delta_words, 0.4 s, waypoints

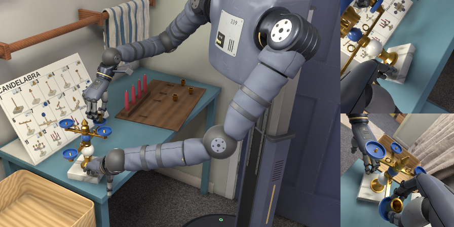R -248 700 1207, 1 100 0, -54 0 -84, 19, tips 14 30 124, 24 64 125, 6 64 125, -10 41 57, -22 41 52. L -212 846 1001, -17 98 8, 51 16 -84, 96, tips 15 12 123, 21 -106 124, 4 -106 125, -13 -107 122, -28 -104 102. Base. Camera 882, 1 49 87, 100 -3 0

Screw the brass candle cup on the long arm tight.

R left 2 cw 52 close 15t503518494i499492498m500493497r500502499l500501499 L right 0 close 1t500500500i500501500m500500501 B500500500
